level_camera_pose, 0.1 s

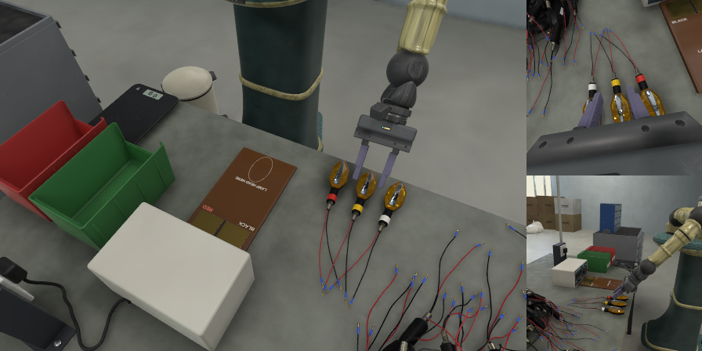R 193 593 445, -30 74 -60, -89 1 45, 42. Camera 663, -4 79 61, 100 5 0
R548648361470574440411501545042

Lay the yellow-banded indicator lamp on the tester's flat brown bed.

R545654358471574440411501545042
